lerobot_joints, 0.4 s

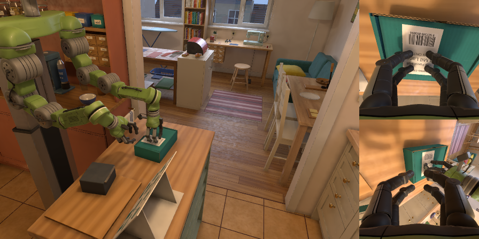R joints 16 -26 85 54 85 -126 -35, 522 -158 181, 29 57 -77, 13 77 62, 19, tips 18 -17 146, 18 18 147, -18 18 146, -18 -18 147. L joints -24 28 46 24 39 -118 -35, 599 -27 83, 3 0 -100, 15 99 0, 25, tips 18 21 146, 18 -20 146, -18 -19 146, -18 20 146. Torso joints 805. Base. Camera 883 -1008 808, -13 85 -51, 98 17 3
{"right_j1.pos": 15.7, "right_j2.pos": -26.0, "right_j3.pos": 85.4, "right_j4.pos": 54.3, "right_j5.pos": 84.7, "right_j6.pos": -126.5, "right_j7.pos": -35.2, "right_grip.pos": 15, "right_thumb_x.pos": 18.4, "right_thumb_y.pos": -17.4, "right_thumb_z.pos": 146.2, "right_index_x.pos": 18.4, "right_index_y.pos": 17.7, "right_index_z.pos": 146.6, "right_middle_x.pos": -18.4, "right_middle_y.pos": 17.7, "right_middle_z.pos": 146.4, "right_ring_x.pos": -18.4, "right_ring_y.pos": -17.6, "right_ring_z.pos": 146.8, "left_j1.pos": -23.7, "left_j2.pos": 28.0, "left_j3.pos": 45.7, "left_j4.pos": 23.9, "left_j5.pos": 39.3, "left_j6.pos": -118.2, "left_j7.pos": -35.3, "left_grip.pos": 20, "left_thumb_x.pos": 18.4, "left_thumb_y.pos": 20.9, "left_thumb_z.pos": 146.4, "left_index_x.pos": 18.4, "left_index_y.pos": -20.1, "left_index_z.pos": 145.9, "left_middle_x.pos": -18.4, "left_middle_y.pos": -19.2, "left_middle_z.pos": 145.8, "left_ring_x.pos": -18.4, "left_ring_y.pos": 20.1, "left_ring_z.pos": 146.0, "t1.pos": 805.1, "forward.pos": 0.0, "left.pos": 0.0, "turn_left.pos": 0.0}

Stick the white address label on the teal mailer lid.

{"right_j1.pos": 15.8, "right_j2.pos": -26.3, "right_j3.pos": 85.6, "right_j4.pos": 54.5, "right_j5.pos": 84.8, "right_j6.pos": -126.6, "right_j7.pos": -35.1, "right_grip.pos": 15, "right_thumb_x.pos": 18.4, "right_thumb_y.pos": -17.4, "right_thumb_z.pos": 146.2, "right_index_x.pos": 18.4, "right_index_y.pos": 17.6, "right_index_z.pos": 146.3, "right_middle_x.pos": -18.4, "right_middle_y.pos": 17.8, "right_middle_z.pos": 146.3, "right_ring_x.pos": -18.4, "right_ring_y.pos": -17.5, "right_ring_z.pos": 146.1, "left_j1.pos": -23.8, "left_j2.pos": 25.2, "left_j3.pos": 49.3, "left_j4.pos": 24.2, "left_j5.pos": 40.8, "left_j6.pos": -120.6, "left_j7.pos": -33.8, "left_grip.pos": 22, "left_thumb_x.pos": 18.5, "left_thumb_y.pos": 21.5, "left_thumb_z.pos": 146.6, "left_index_x.pos": 18.4, "left_index_y.pos": -21.4, "left_index_z.pos": 146.2, "left_middle_x.pos": -18.4, "left_middle_y.pos": -23.3, "left_middle_z.pos": 146.8, "left_ring_x.pos": -18.4, "left_ring_y.pos": 22.0, "left_ring_z.pos": 147.0, "t1.pos": 804.4, "forward.pos": 0.0, "left.pos": -0.1, "turn_left.pos": 0.0}
